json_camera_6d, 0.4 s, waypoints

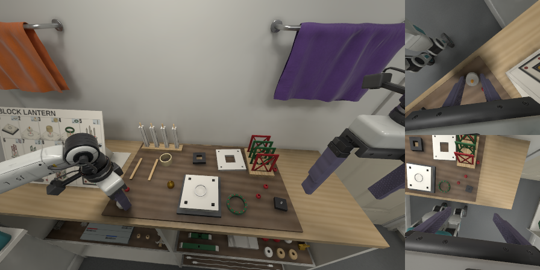R 294 112 298, 0 76 64, 100 5 -6, 128. L -282 232 500, 0 77 64, -83 -36 43, 47. Base. Head 4 40. Camera 1375, 0 -77 -64
{"right": {"position": [0.294, 0.112, 0.298], "rotation": [0.077, -0.642, 0.763, 0.997, 0.049, -0.059], "gripper": 0.128}, "left": {"position": [-0.282, 0.232, 0.500], "rotation": [-0.561, 0.528, -0.637, -0.828, -0.361, 0.430], "gripper": 0.047}, "base": [0.000, 0.000, 0.000], "head": [0.077, 0.700]}

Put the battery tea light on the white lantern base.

{"right": {"position": [0.295, 0.112, 0.298], "rotation": [0.077, -0.642, 0.763, 0.997, 0.049, -0.059], "gripper": 0.128}, "left": {"position": [-0.281, 0.228, 0.496], "rotation": [-0.562, 0.529, -0.636, -0.827, -0.362, 0.429], "gripper": 0.033}, "base": [0.000, 0.000, 0.000], "head": [0.078, 0.700]}
